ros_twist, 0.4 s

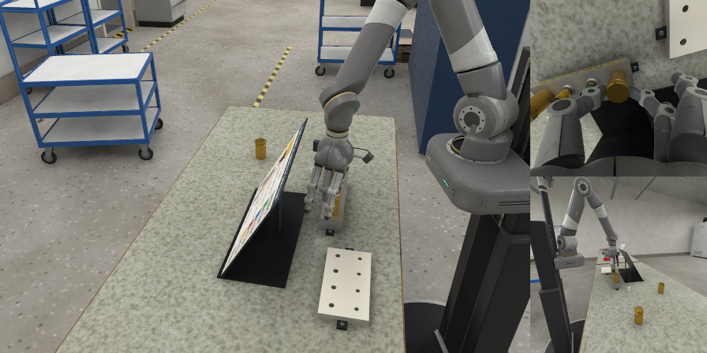R 425 -37 114, 0 0 -100, 56 83 0, 33, tips 0 -31 176, 30 95 176, 0 26 178, -30 95 176. Base. Camera 652 1032 854, -3 -84 -54, -100 4 -2

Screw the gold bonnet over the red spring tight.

twist: {linear: {x: 0.000, y: 0.000, z: 0.000}, angular: {x: 0.00, y: 0.00, z: 0.00}}
gripper: {position: 0.045}
thumb: {thumb_x: 0.000, thumb_y: -0.028, thumb_z: 0.003}
index: {index_x: 0.000, index_y: 0.018, index_z: -0.009}
middle: {middle_x: 0.000, middle_y: 0.032, middle_z: 0.005}
ring: {ring_x: 0.000, ring_y: 0.017, ring_z: -0.008}
cmd_vel: {linear: {x: 0.000, y: 0.000}, angular: {z: 0.000}}
